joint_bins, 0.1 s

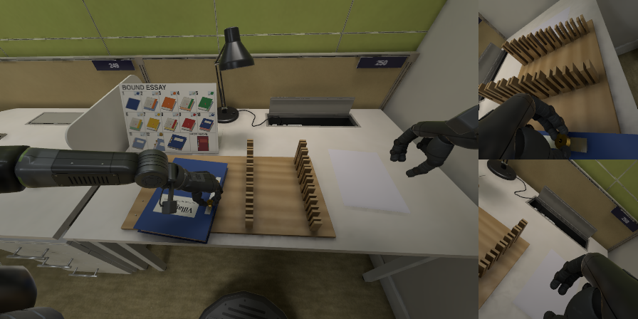R joints 70 60 -34 119 70 -96 35, 466 -280 265, 0 0 -100, 99 17 0, 30, tips 15 25 124, 24 69 125, 7 69 126, -10 40 66, -21 39 59. L joints 109 67 -124 127 75 -33 9, 391 188 62, 0 0 -100, -57 82 0, 12, tips 15 -33 124, 24 -59 125, 6 -61 124, -10 -40 64, -21 -39 58. Torso joints 221. Base. Head 13 40. Camera 130 19 559, 67 17 -72, 22 -98 -2

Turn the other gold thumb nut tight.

128 128 128 128 128 128 128 79 128 128 128 128 128 128 128 128 128 128 128 128 128 128 128 130 126 127 121 158 130 87 0 128 127 127 128 128 128 128 129 128 128 128 127 128 128 127 128 128 128 128 128 128
